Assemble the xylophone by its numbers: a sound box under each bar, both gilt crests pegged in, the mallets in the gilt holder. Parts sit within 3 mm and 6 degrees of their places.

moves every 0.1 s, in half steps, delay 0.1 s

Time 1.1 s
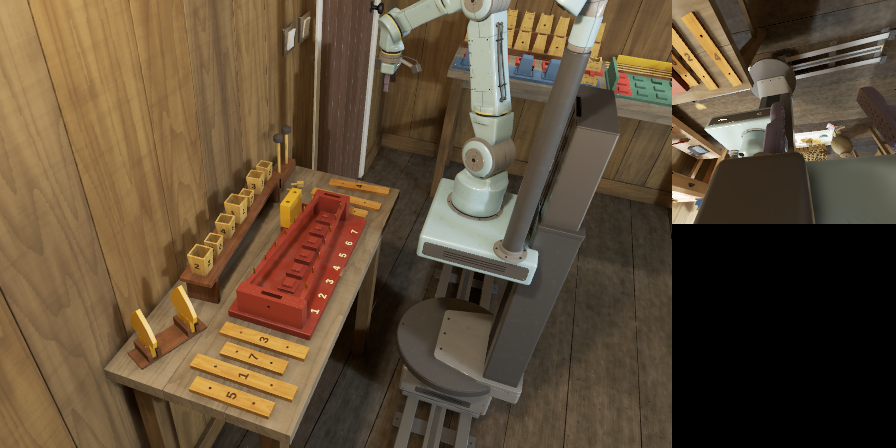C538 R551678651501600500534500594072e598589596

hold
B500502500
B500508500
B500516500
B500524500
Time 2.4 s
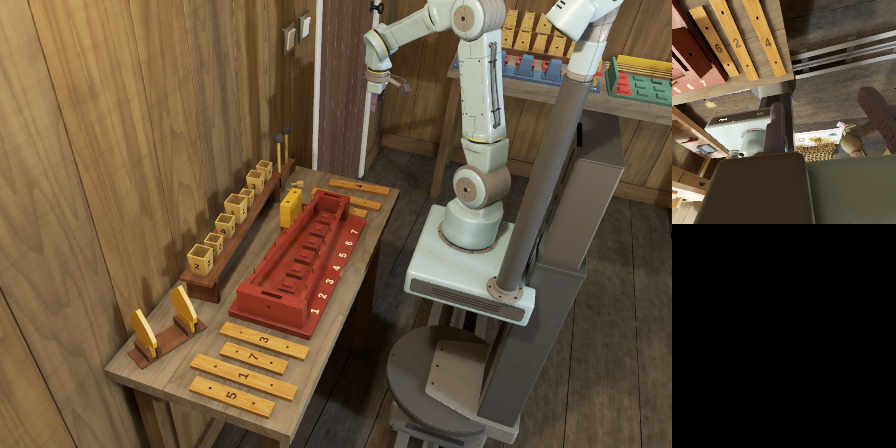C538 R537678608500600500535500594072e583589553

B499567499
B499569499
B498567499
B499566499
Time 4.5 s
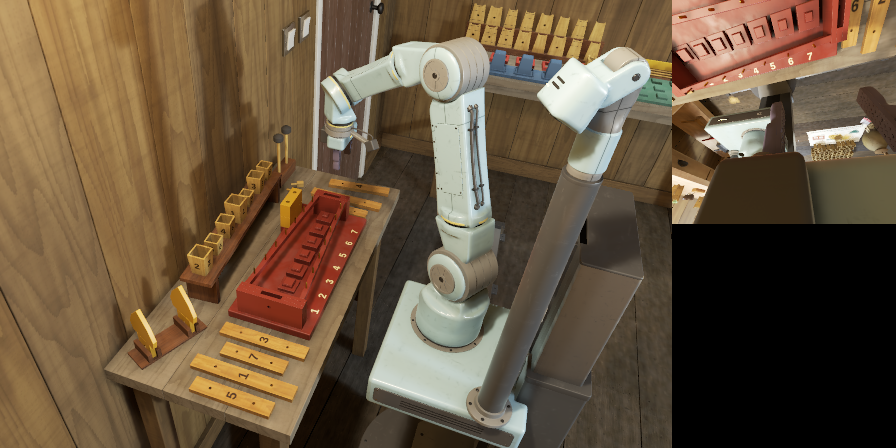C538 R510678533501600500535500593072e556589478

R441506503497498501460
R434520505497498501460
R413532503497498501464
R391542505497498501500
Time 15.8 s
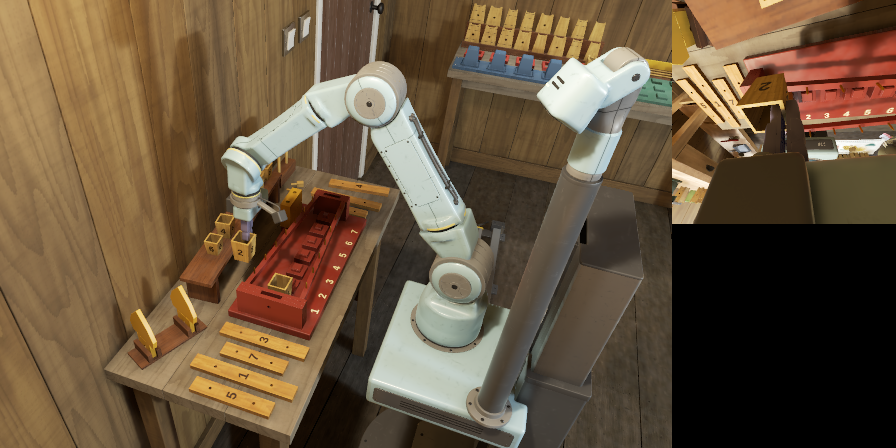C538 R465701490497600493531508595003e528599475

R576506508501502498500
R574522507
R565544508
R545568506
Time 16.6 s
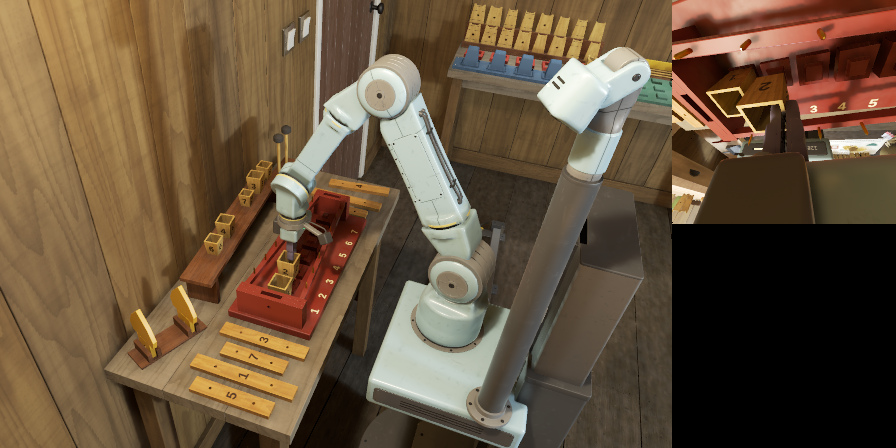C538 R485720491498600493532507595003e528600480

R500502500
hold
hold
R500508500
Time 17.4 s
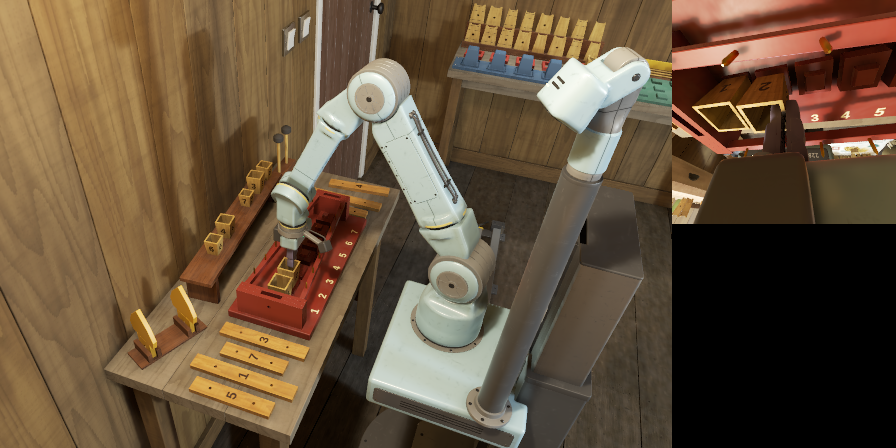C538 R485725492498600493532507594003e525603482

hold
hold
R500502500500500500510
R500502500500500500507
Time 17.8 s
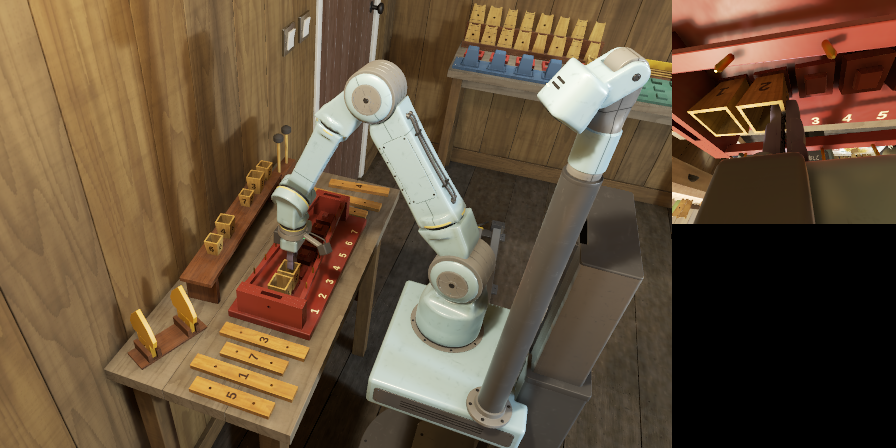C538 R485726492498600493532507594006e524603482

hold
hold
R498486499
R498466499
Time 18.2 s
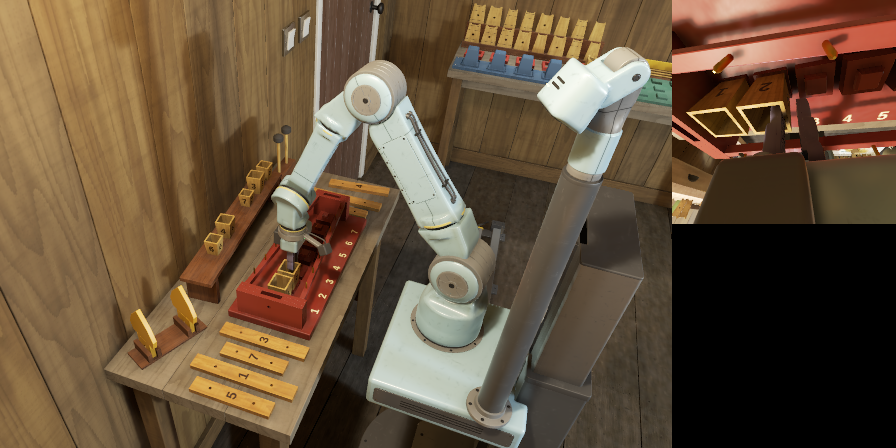C538 R485725492498600493532507594013e525603482

R493450512
R484442541500498500500
R475448570500496500500
R468462588500496500500
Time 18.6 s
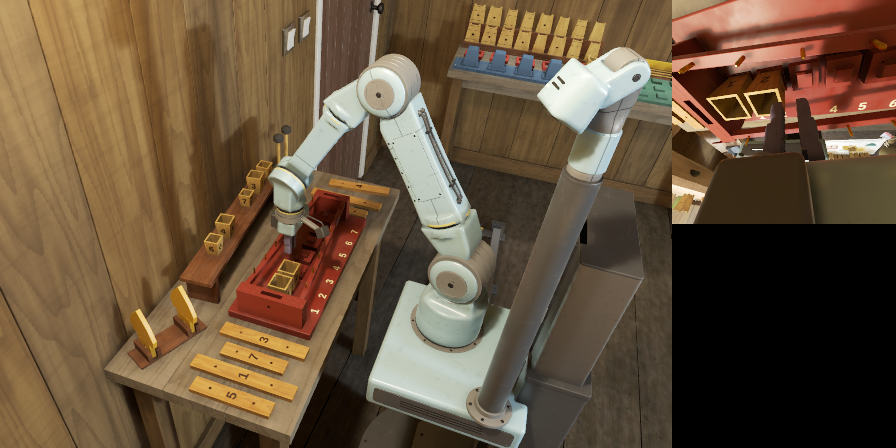C538 R481713500498600493531507595013e531600482

R466476590500496500500
R469484580500496500500
R470488583500496500500e490526548
R462486603500496500500
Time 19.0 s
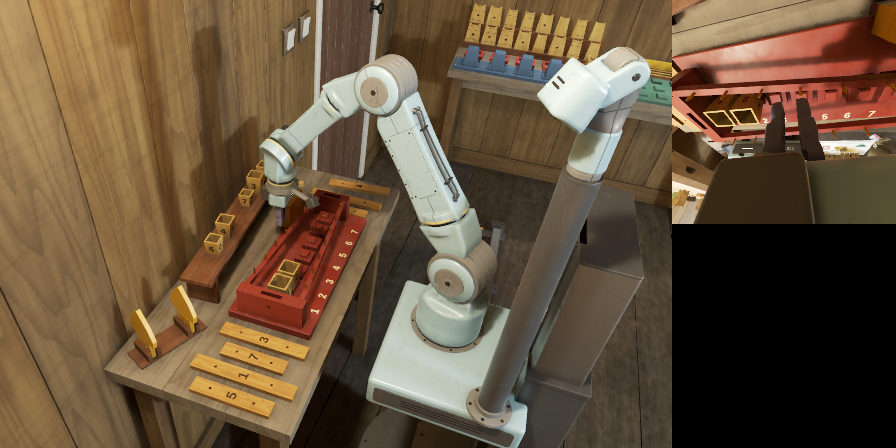C538 R474709519499600493528507596013e529604492

R456484620500494500500
R455482624500494500500
R455482622500496500500
R458484615501496503500
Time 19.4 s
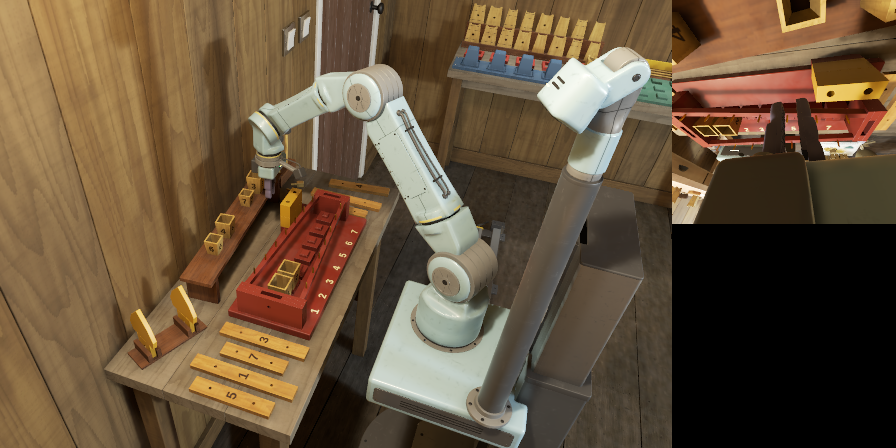C538 R465705545499600492524508597013e523616505

R461486601501496503500
R469488580500496500500
R474494567500496500500
R478506558
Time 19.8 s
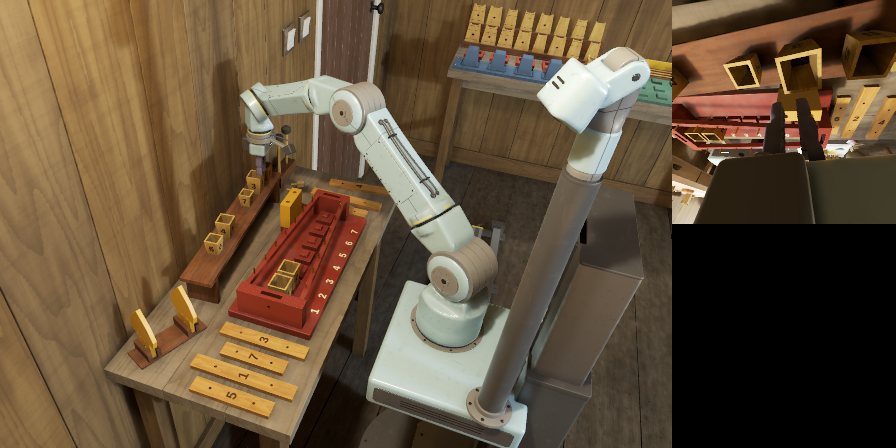C538 R458703564499600492521508597013e517631515

R483512545
R490510522
hold
hold
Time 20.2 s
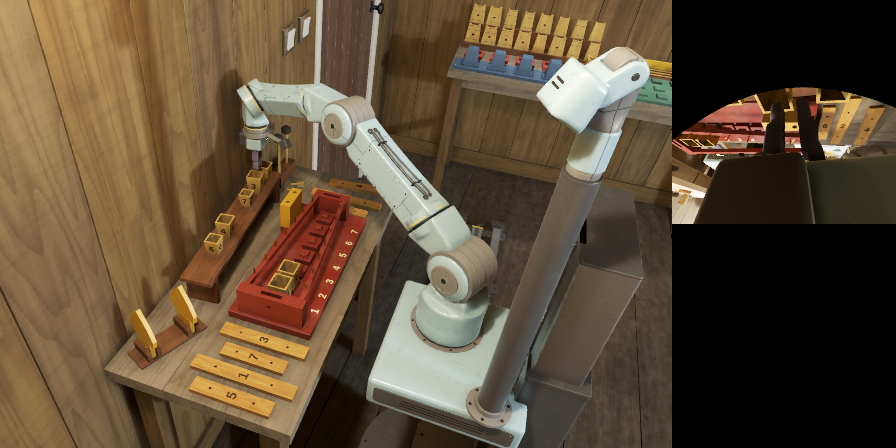C538 R456705570499600492521508597013e514638519

R500500500
R500506500500498500500
R501520498
R499534497
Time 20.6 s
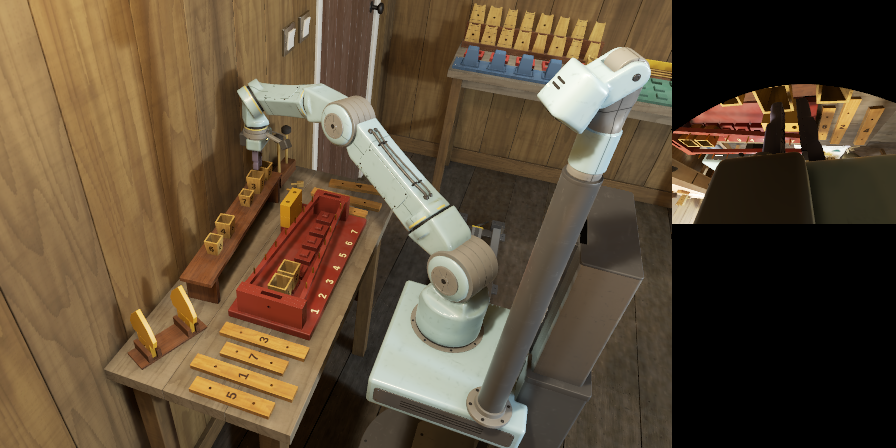C538 R456707570499600492520508598013e514638519

R499534502
R500526504
R500514504
hold
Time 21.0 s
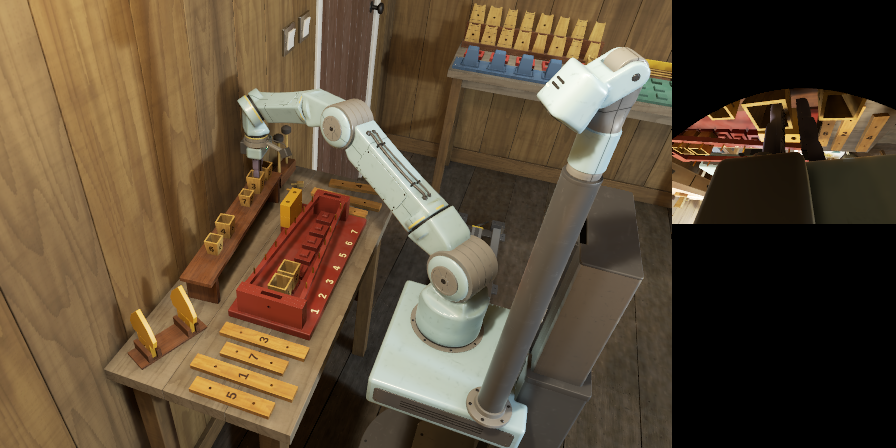C538 R456712571499600492520508598013e514641520

hold
R500500500500500500487
hold
hold
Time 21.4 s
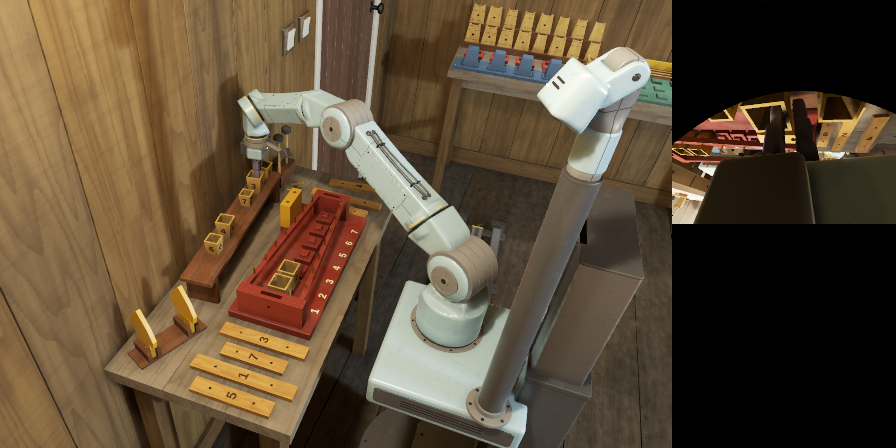C538 R456712571499600492520508598004e514641520

hold
R500498500
R501480498
R505458493
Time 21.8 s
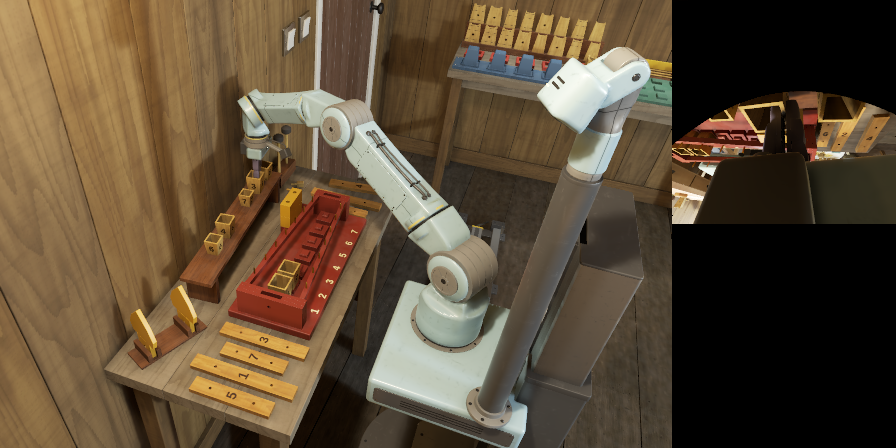C538 R456711571499600492520508598003e514640520

R516444470502502501500
R528442444
R536454428500504500500
R539480427498504499500
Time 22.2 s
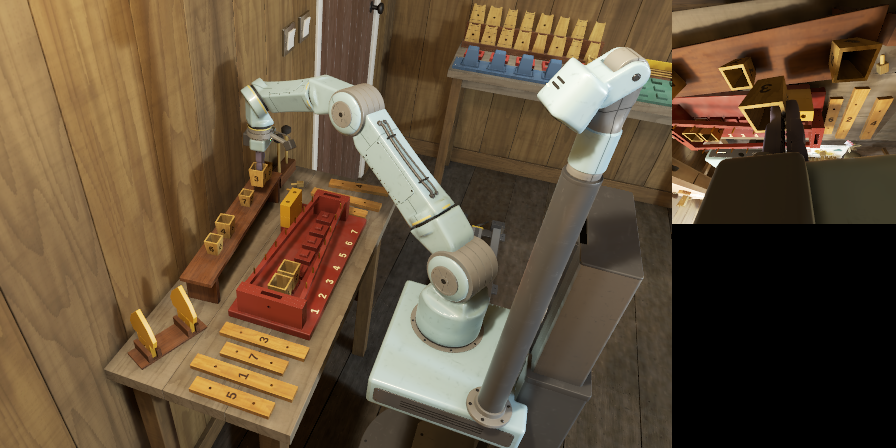C538 R461699560498600493522507597003e520624512

R536496428498504499500
R537500426
R544502414500504500500
R550504399500506500500
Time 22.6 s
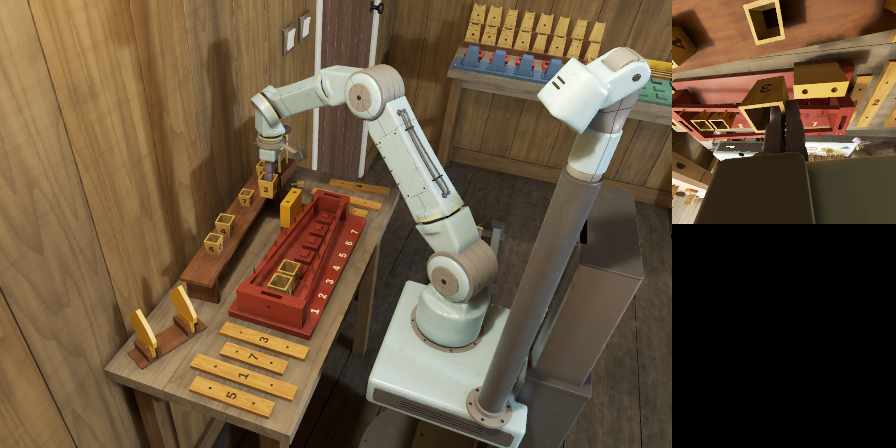C538 R470699543498600493525507597003e528610502

R552502393500506500500
R551502402499504497500
R545504417499504497500
R535504432
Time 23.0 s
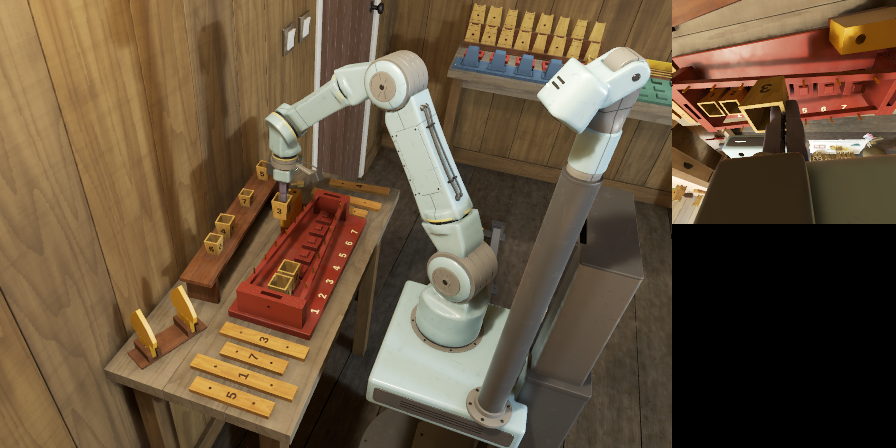C538 R480700522498600493529507596003e536600489

R531520435498504499500
R535538430
R530556439500502500500
R520568458500502500500
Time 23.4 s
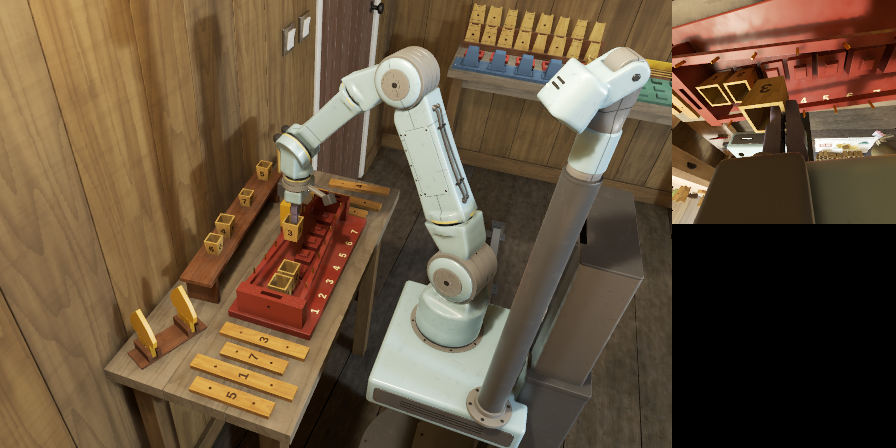C538 R488707507498600493531507595003e538597484

R511570476500502500500
R506562490
R503536497
R500514500
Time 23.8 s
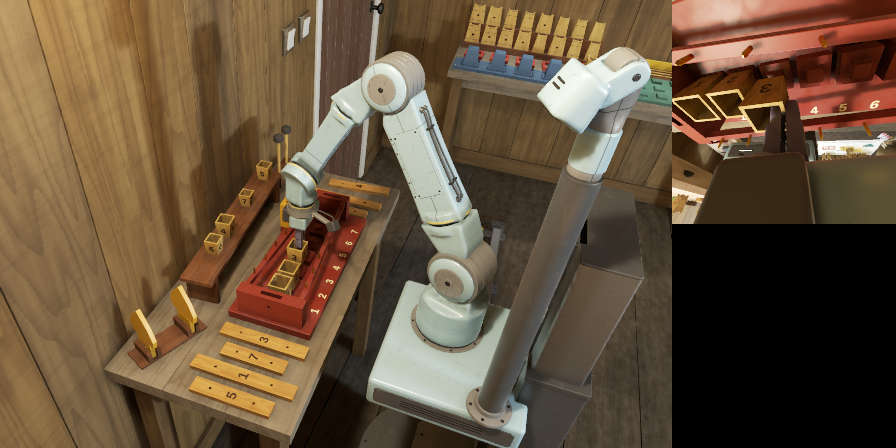C538 R489720504498600493531508595003e531601487

R500500500
hold
hold
hold
R499510502
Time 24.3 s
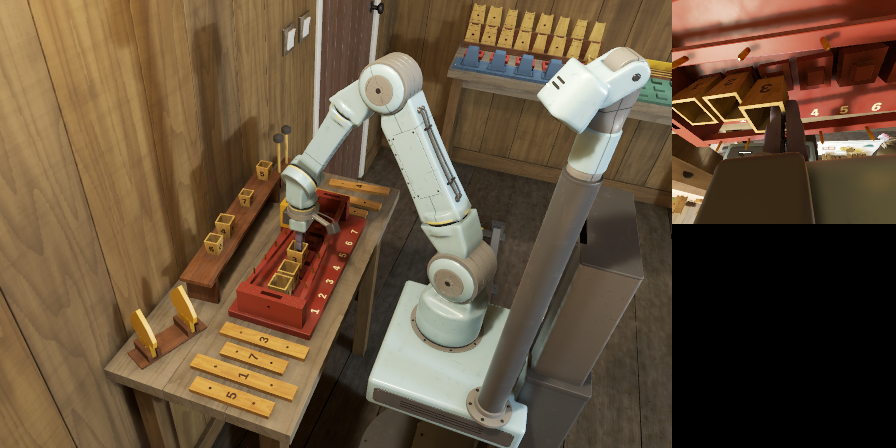C538 R489720504498600493531507595003e531601487

R499520502
R500526500498502499500
R500526500
R500516500
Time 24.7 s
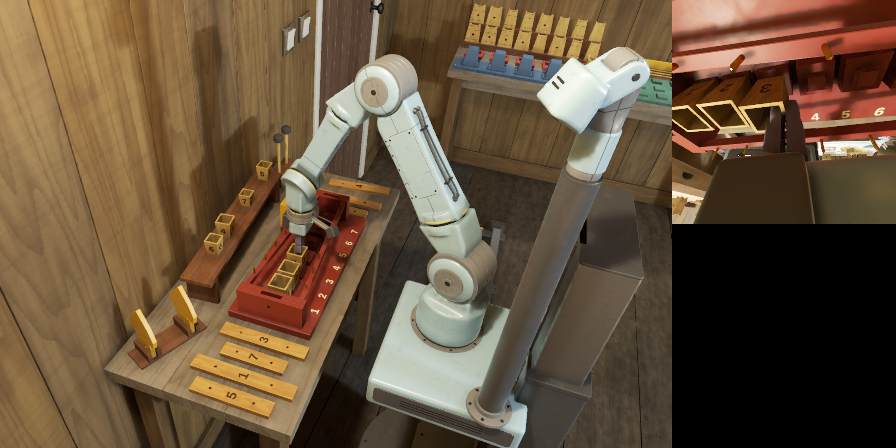C538 R489725504498600492532508594003e528604490

R500506500
hold
hold
R500502500502500501510
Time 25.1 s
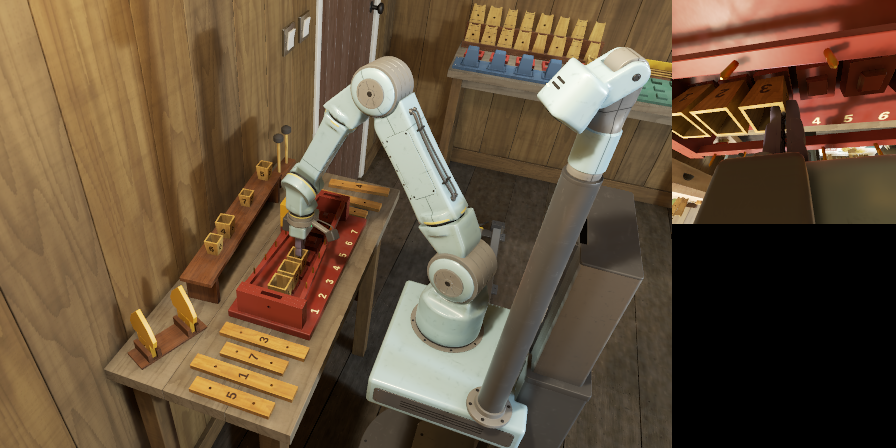C538 R489726504498600492532508594003e528604490

R500502500502500501507
hold
hold
R500488500
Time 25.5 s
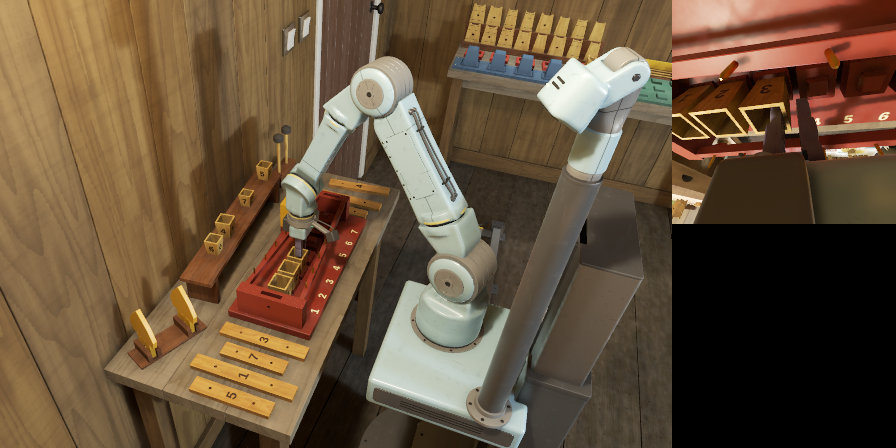C538 R489726504498600493532507594013e528604490

R499468497
R489448502500498500500
R469438509
R451444516498496499500
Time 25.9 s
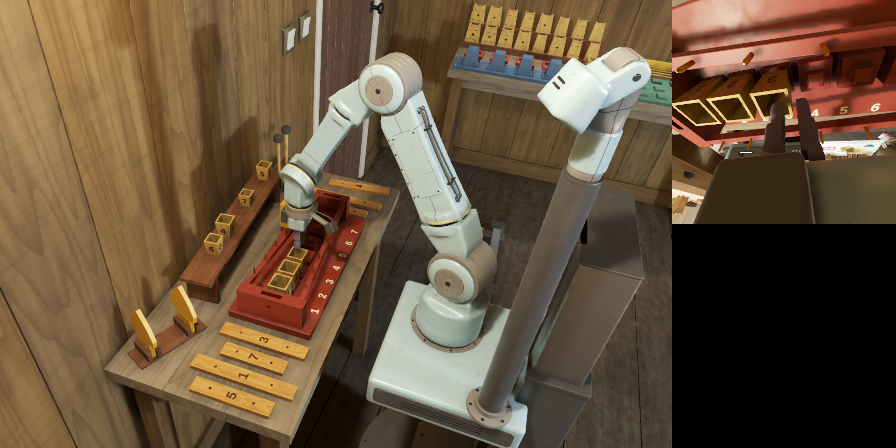C538 R486716505498600493532507595013e532600486

R440462518498494499500
R429476524500494500500
R417480526500494500500
R407478531500494500500
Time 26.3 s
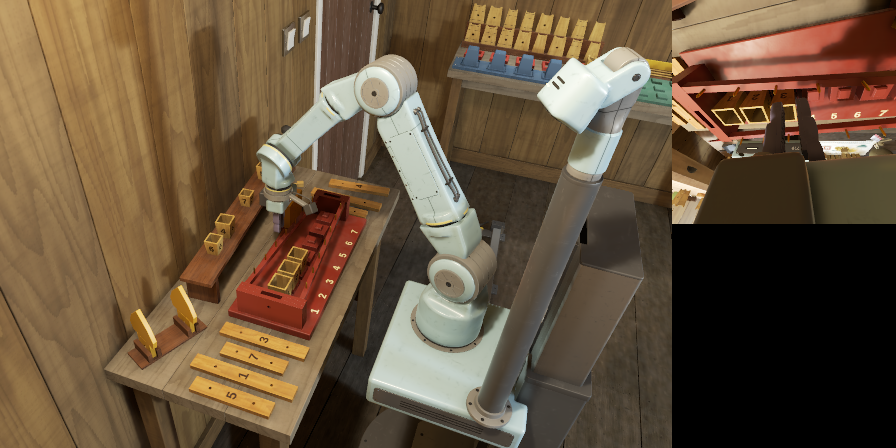C538 R471709510499600492527508596013e527604487

R395476534500492500500
R400478530499492502500
R420484525499494502500
R438492521500496500500
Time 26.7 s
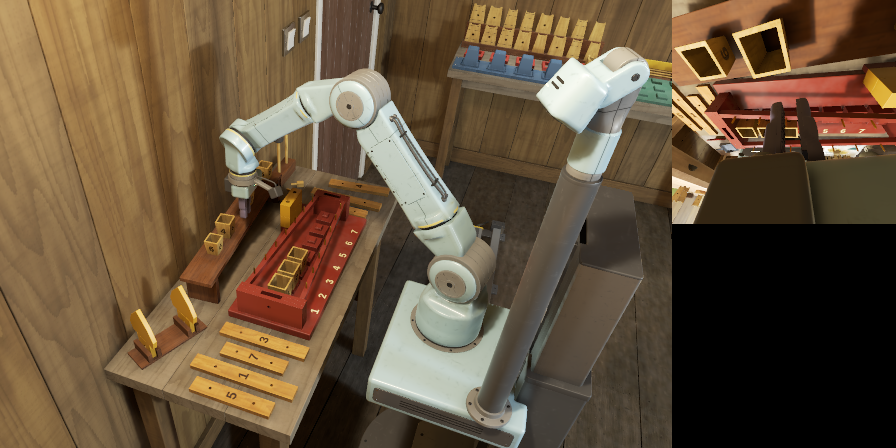C538 R450705517499600492522508597013e516613491

R449506517500496500500
R463510512
R483506506
hold
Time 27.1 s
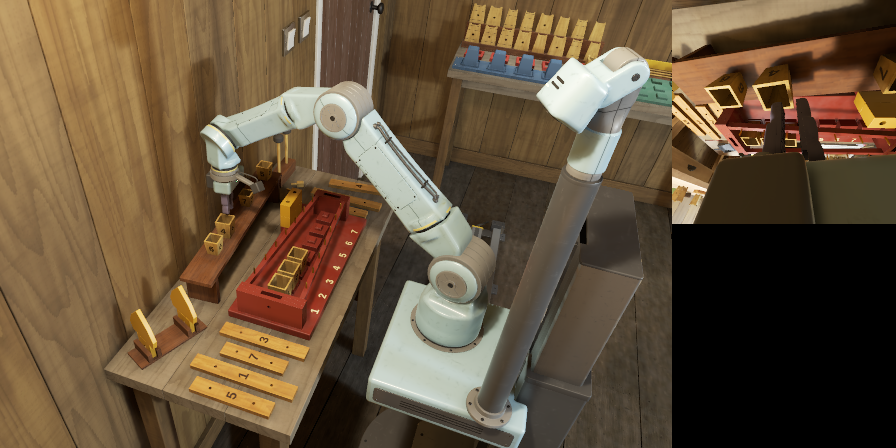C538 R442706519499600492520508598013e510619493

hold
R501516498
R501532498
R499536502
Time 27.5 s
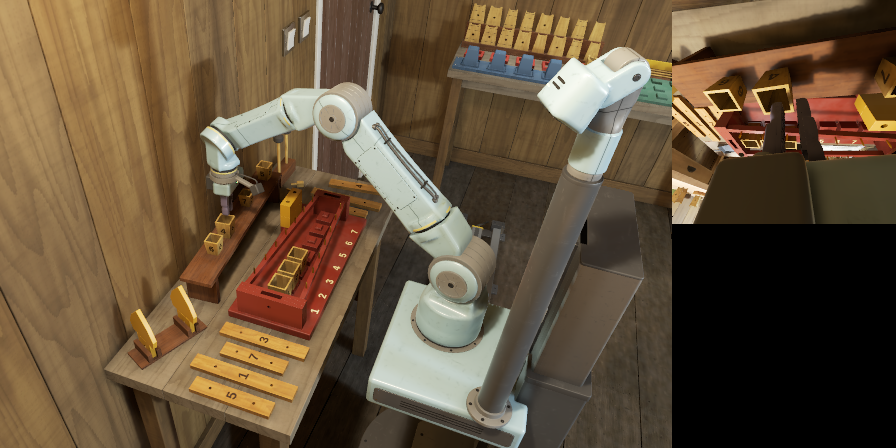C538 R442709519499600492520508598013e509621494

R500530504
R500518504
hold
hold
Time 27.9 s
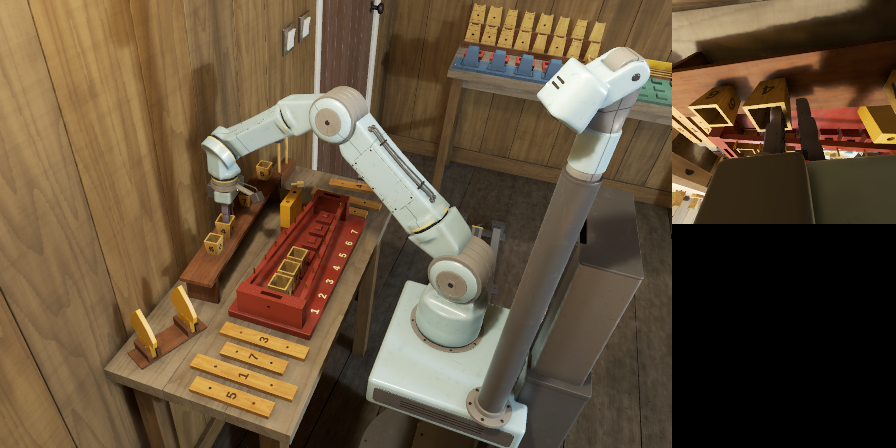C538 R442713520499600492520508598013e508622495

R500498500500500500487
hold
R500500500
hold
hold
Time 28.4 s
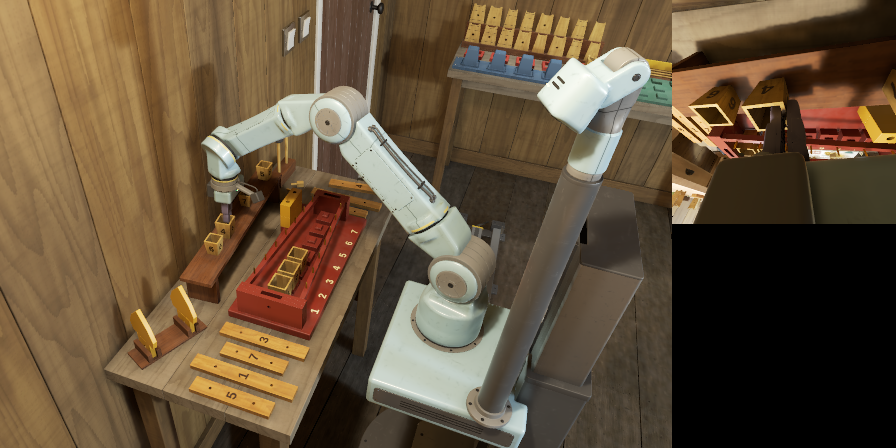C538 R442713520499600492520508598003e508622495

hold
R503498499
R511484500
R522470500
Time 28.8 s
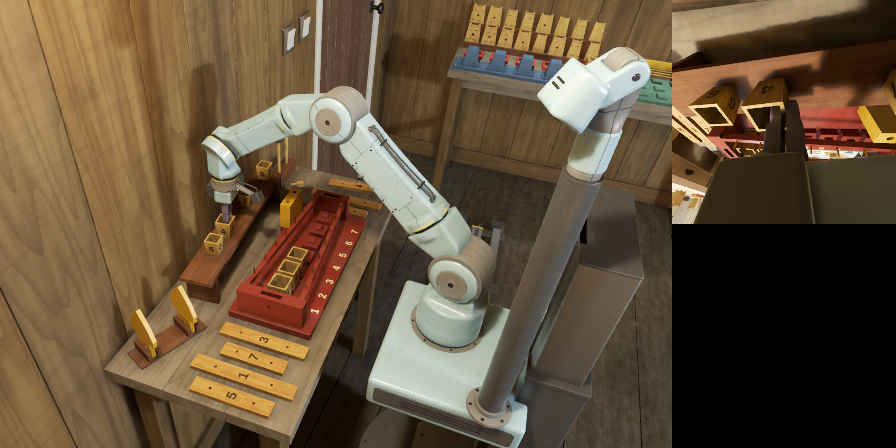C538 R443713520499600492520508598003e509621495

R539470498500502500500
R559480497500504500500
R574484496500506500500
R586484494500506500500
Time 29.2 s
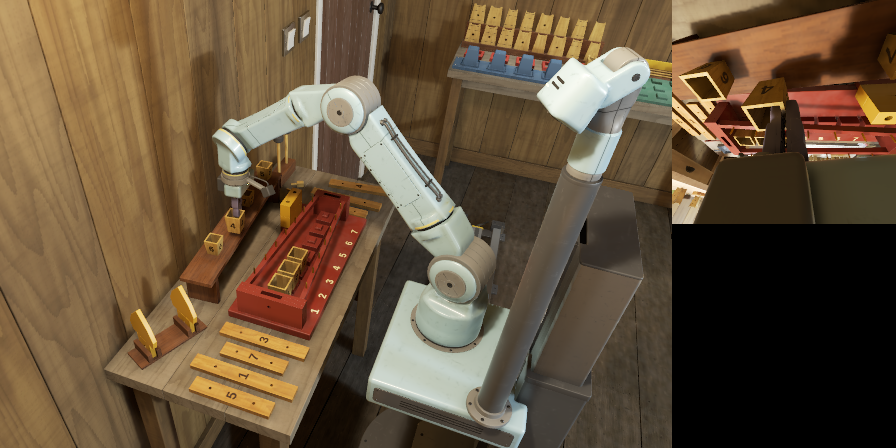C538 R453707519498600492522508597003e518612493

R601484494500506500500
R610482493500508500500
R596484494500506500500
R577490495501504498500
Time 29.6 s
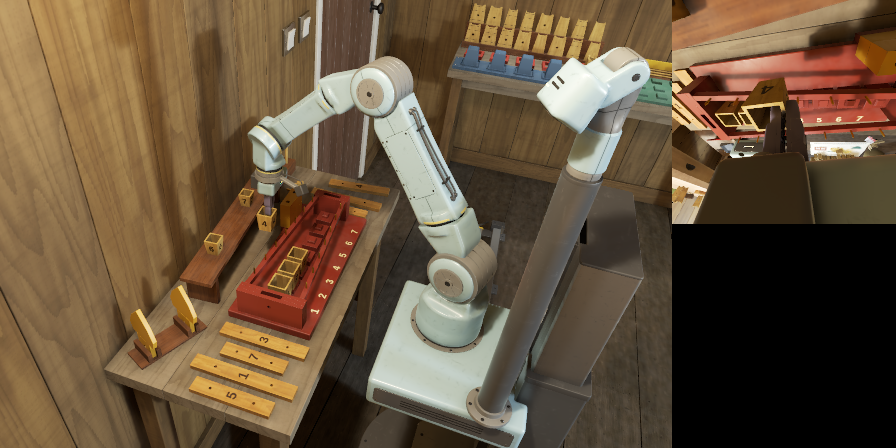C538 R475703518497600492528508596003e533601489

R568506496499504497500
R568524496498506499500
R555550497500504500500
R535570498
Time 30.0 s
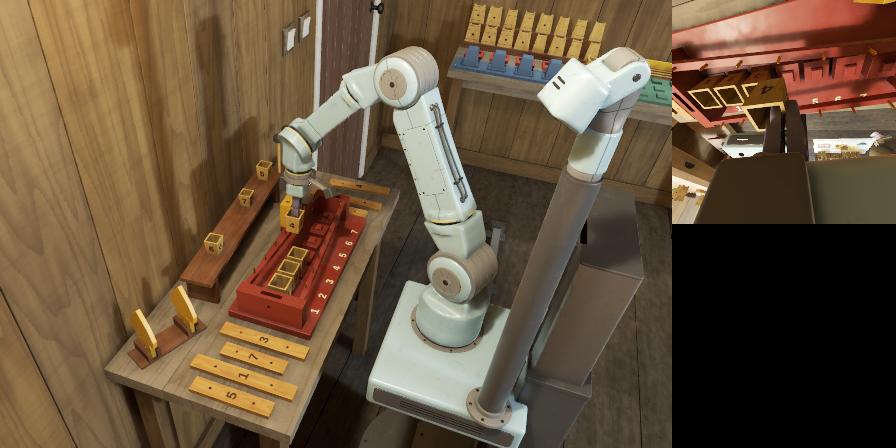C538 R490706517497600492531508595003e539598488

R518570498
R508556501
R502530501
R500510500
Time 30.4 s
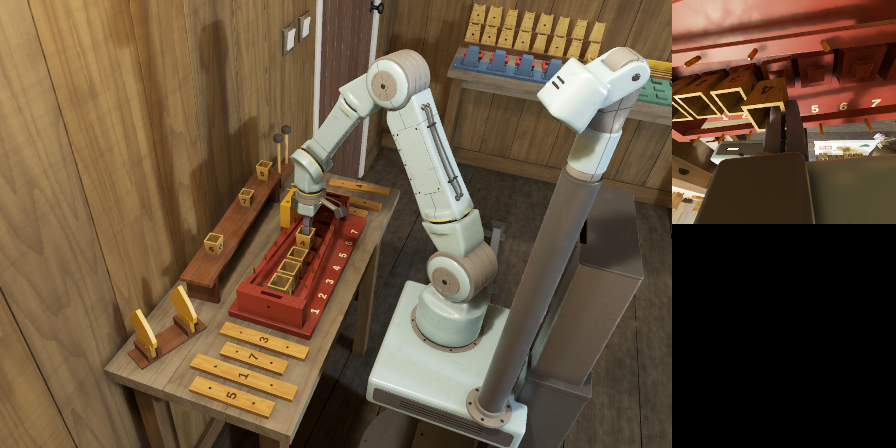C538 R494720516498600492531508595003e534603494

hold
hold
hold
hold
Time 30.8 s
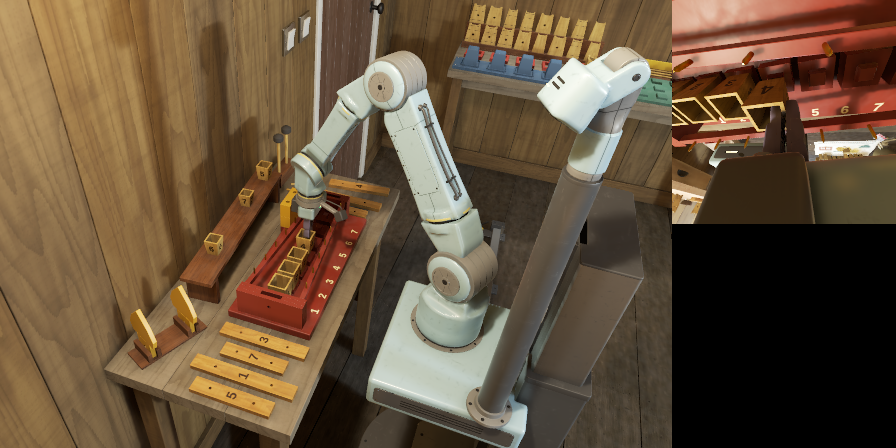C538 R494720516498600492531508595003e534602494

R497508501500502500500
R497518503
R499526502500502500500
R500526500
R500518500
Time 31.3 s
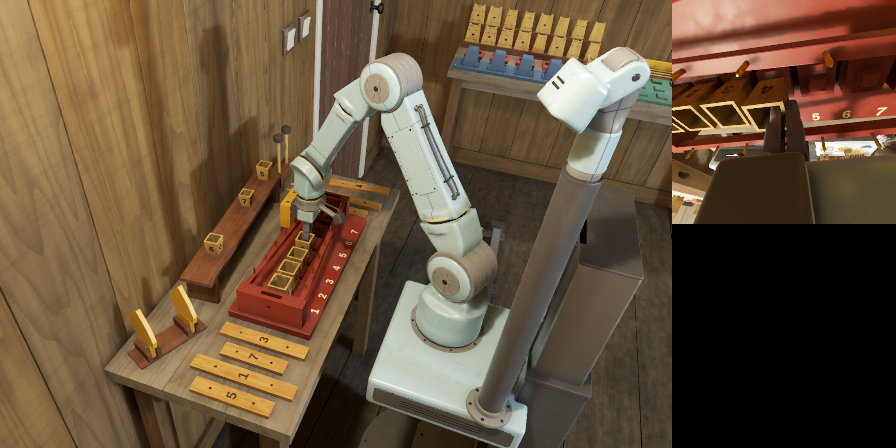C538 R493724517498600492533508594003e531605496

hold
hold
R500502500500500500510
R500502500500500500507
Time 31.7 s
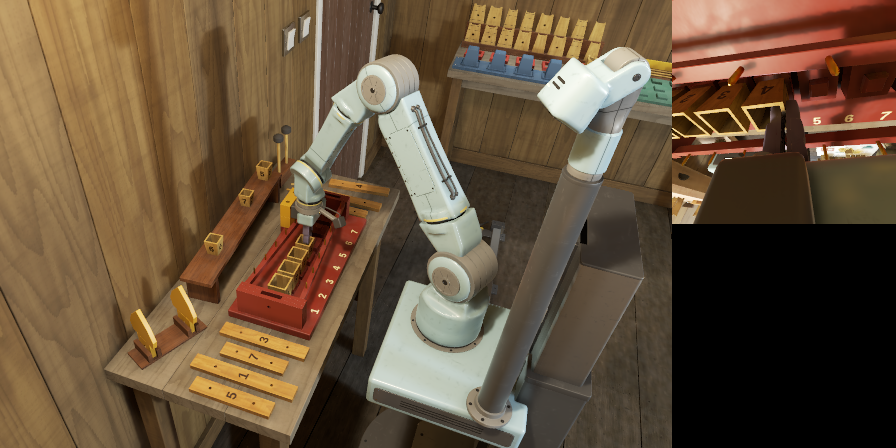C538 R493726517498600492532508594004e531605496

hold
hold
R500488500
R498468499
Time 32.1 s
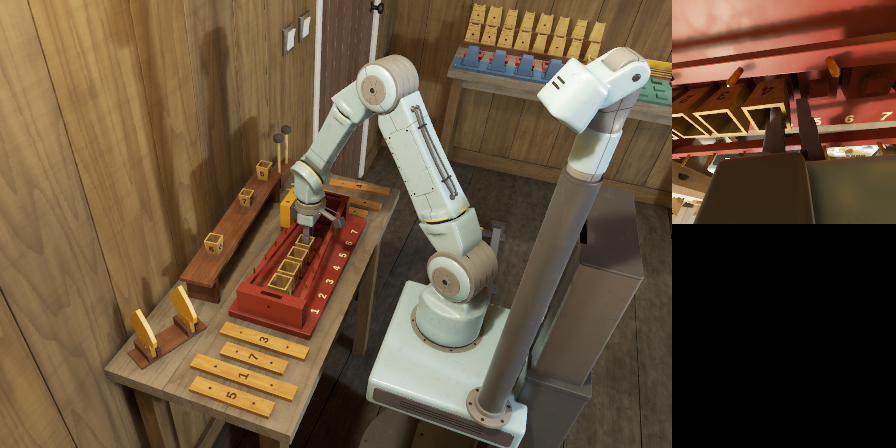C538 R493726517498600492533508594013e531605496

R494452510
R486444531
R474450556501500503500
R464464576502500505500
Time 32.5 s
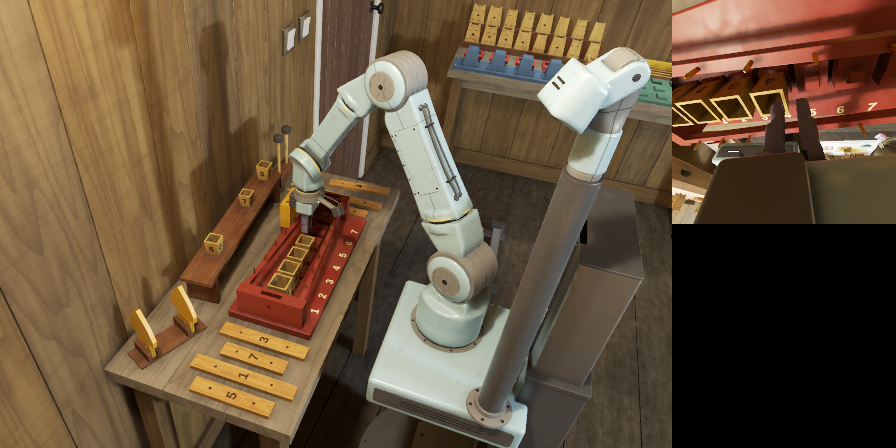C538 R491715521497600492532508594013e536602494

R463478580500500504500
R468486573500500504500
R466488573500498504500
R457486590502500505500
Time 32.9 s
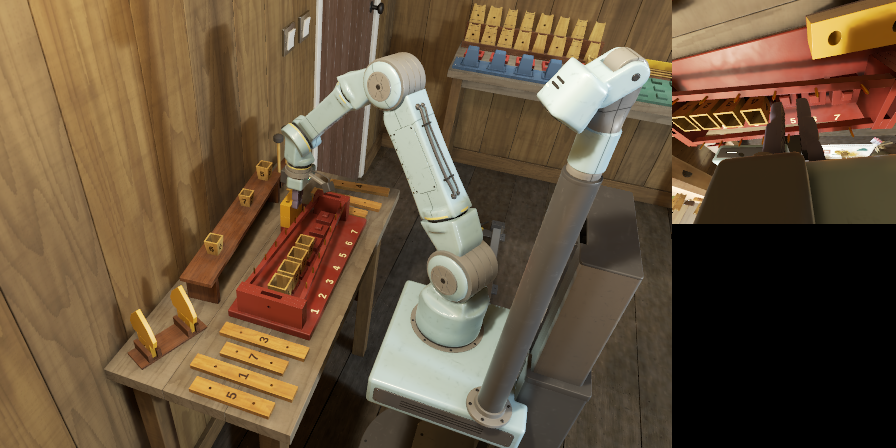C538 R483710538494600493532509594013e534607502

R450488607502500507500
R448486613502500507500
R449486611502500507500
R452486604504500506500
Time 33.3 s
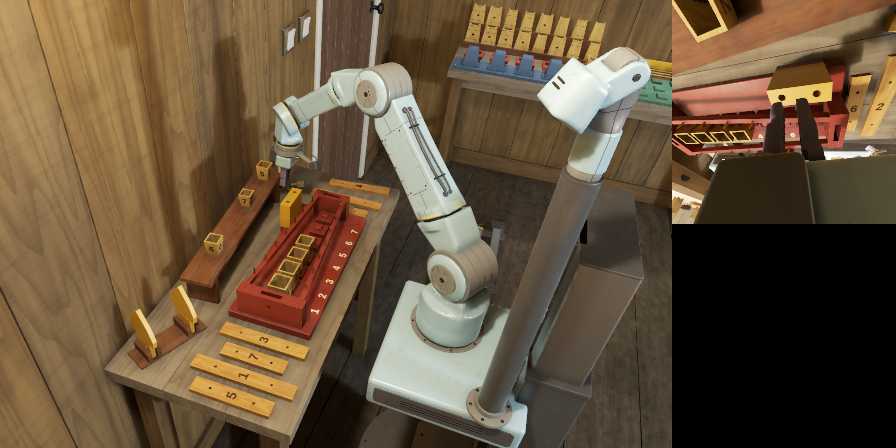C538 R473707561490599494531509595013e528620514

R458486593504500506500
R465490574502500505500
R473498560500500504500
R477510549
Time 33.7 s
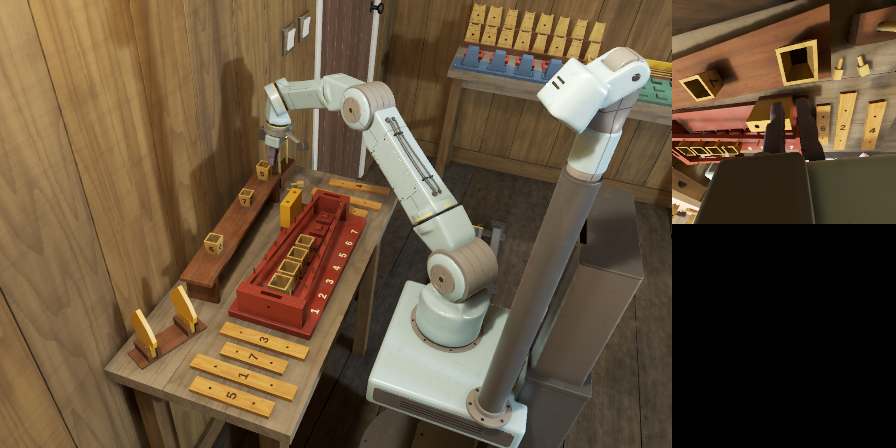C538 R464705580486599495531509595013e523635524

R481514538501500503500
R489508517
R499500504
hold
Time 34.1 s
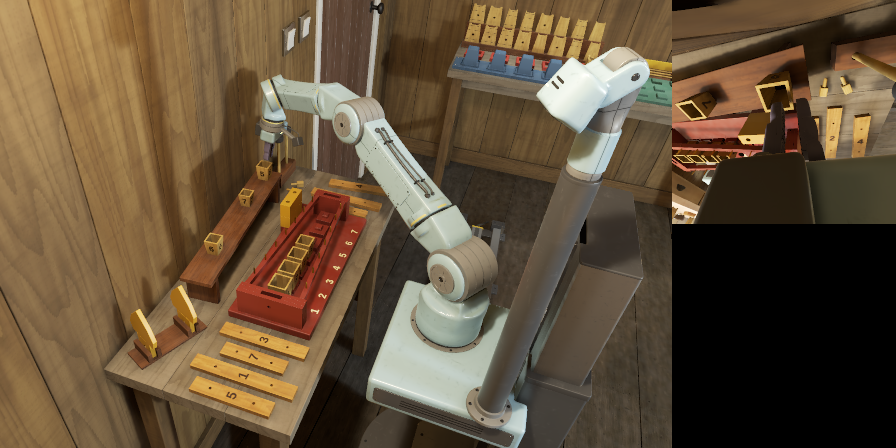C538 R461707586485599496531509595013e521642527

hold
R496516499
R494532498
R495538502
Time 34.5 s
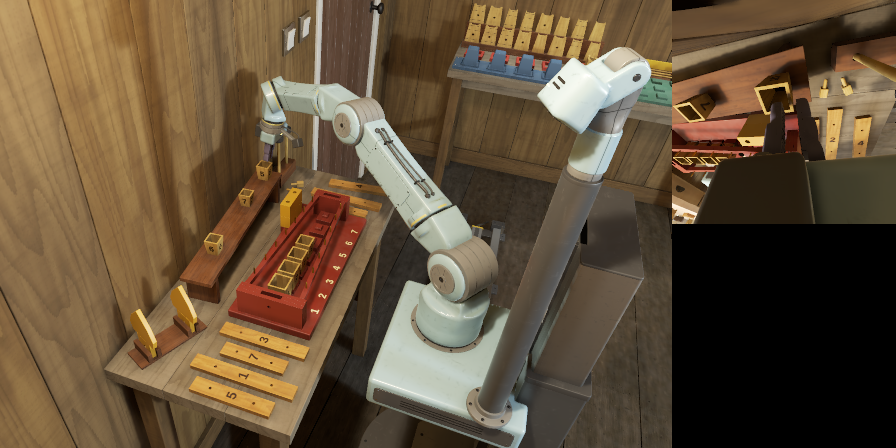C538 R461710586485599496531509595013e520643527

R498530506
R500518504
R499506502
hold
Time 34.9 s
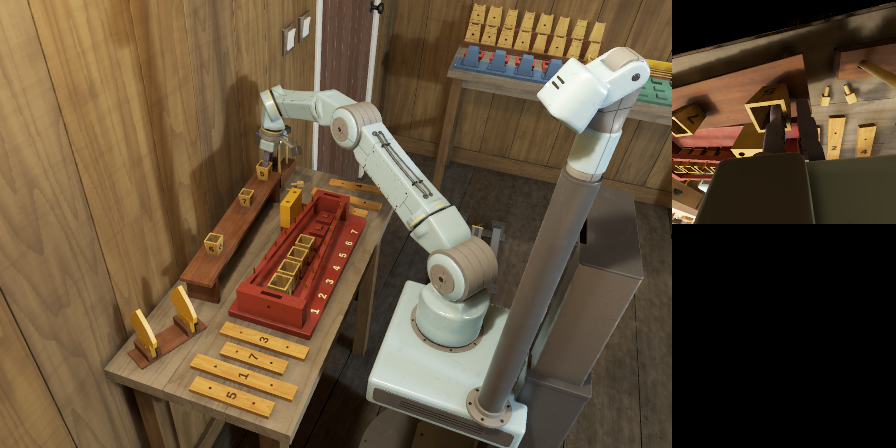C538 R460714587485599496531509595013e520646528

hold
R500500500500500500487
hold
hold
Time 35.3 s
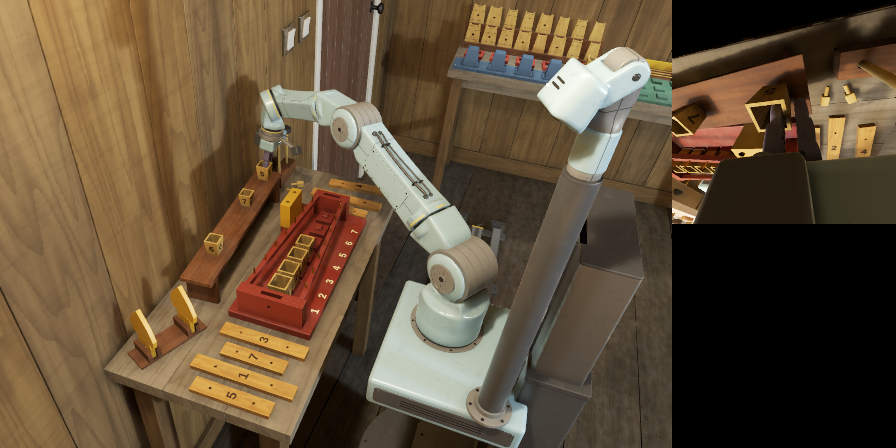C538 R460714587485599496531509595004e520646528

hold
hold
hold
R501498498
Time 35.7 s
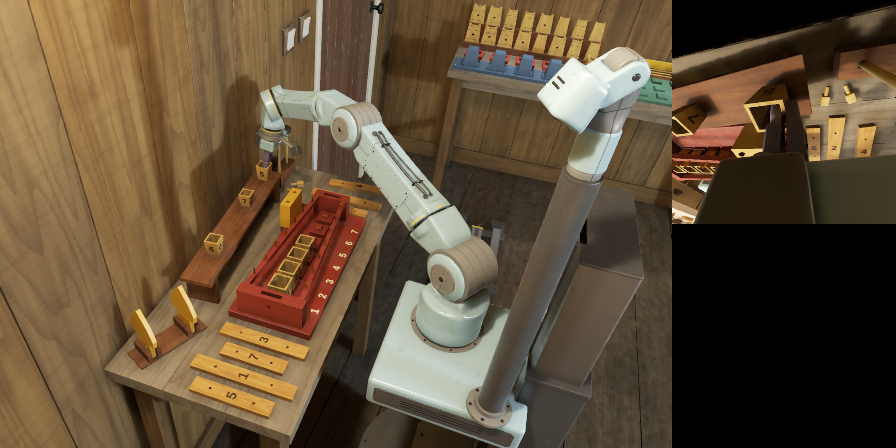C538 R460714587485599496531509595003e520646528

R505484491
R513470482
R524470464
R532480450
